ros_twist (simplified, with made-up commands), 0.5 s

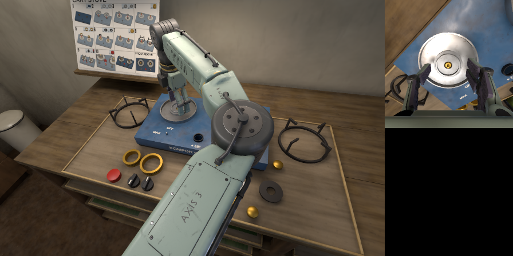R 747 329 109, 0 0 -100, -31 -95 0, 78. Base. Camera 390 -68 554, 49 46 -74, 62 -78 -8

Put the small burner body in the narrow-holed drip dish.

twist: {linear: {x: -0.056, y: -0.164, z: 0.040}, angular: {x: 0.00, y: 0.00, z: 0.00}}
gripper: {position: 0.067}
cmd_vel: {linear: {x: 0.000, y: 0.000}, angular: {z: 0.000}}
